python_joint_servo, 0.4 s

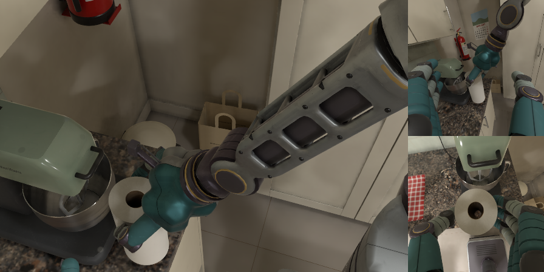R joints -76 46 -50 133 45 -7 87, 615 37 1141, 60 -2 -80, -12 -99 -6, 97, tips 0 -63 232, 37 55 234, 0 63 234, -37 58 234. L joints 38 22 -9 128 62 84 -84, 495 222 1292, 38 -92 -7, -91 -35 -22, 202, tips 0 120 232, 37 -117 234, 0 -117 234, -37 -117 234. Torso joints 228. Camera 331 395 1968, 21 -55 -81, -95 -31 -3
right.servo_j([-1.330, 0.795, -0.881, 2.327, 0.790, -0.120, 1.515])
right.gripper.move(0.097)
right.move_thumb(0.000, -0.063, 0.232)
right.move_index(0.037, 0.055, 0.234)
right.move_middle(0.000, 0.063, 0.234)
right.move_ring(-0.037, 0.058, 0.234)
left.servo_j([0.660, 0.376, -0.158, 2.242, 1.078, 1.458, -1.471])
left.gripper.move(0.202)
left.move_thumb(0.000, 0.120, 0.232)
left.move_index(0.037, -0.117, 0.234)
left.move_middle(0.000, -0.117, 0.234)
left.move_ring(-0.037, -0.117, 0.234)
torso.move(0.228)

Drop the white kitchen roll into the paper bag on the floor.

right.servo_j([-1.332, 0.794, -0.883, 2.331, 0.790, -0.122, 1.515])
right.gripper.move(0.081)
right.move_thumb(0.000, -0.054, 0.231)
right.move_index(0.037, 0.049, 0.234)
right.move_middle(0.000, 0.058, 0.234)
right.move_ring(-0.037, 0.054, 0.234)
left.servo_j([0.660, 0.375, -0.158, 2.243, 1.079, 1.458, -1.472])
